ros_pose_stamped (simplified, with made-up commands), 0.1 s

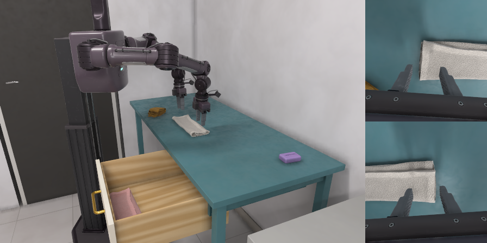R 511 42 899, -5 12 -99, 42 -90 -13, 50. L 393 296 899, 5 -12 -99, 42 -90 13, 50. Base. Camera 494 -1277 1383, -6 94 -35, 100 5 -3
right_pose: {position: {x: 0.5114, y: 0.0417, z: 0.8992}, orientation: {x: -0.974, y: -0.215, z: 0.013, w: 0.065}}
right_gripper: {position: 0.0496}
left_pose: {position: {x: 0.3929, y: 0.2959, z: 0.8989}, orientation: {x: 0.975, y: 0.214, z: 0.014, w: 0.063}}
left_gripper: {position: 0.0501}
base: {forward: 0.0000, left: 0.0000, turn_left: 0.000}

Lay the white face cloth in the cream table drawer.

right_pose: {position: {x: 0.5099, y: 0.0398, z: 0.8875}, orientation: {x: -0.975, y: -0.210, z: 0.013, w: 0.065}}
left_pose: {position: {x: 0.3925, y: 0.2940, z: 0.8870}, orientation: {x: 0.976, y: 0.210, z: 0.013, w: 0.063}}
base: {forward: 0.0001, left: 0.0001, turn_left: 0.000}
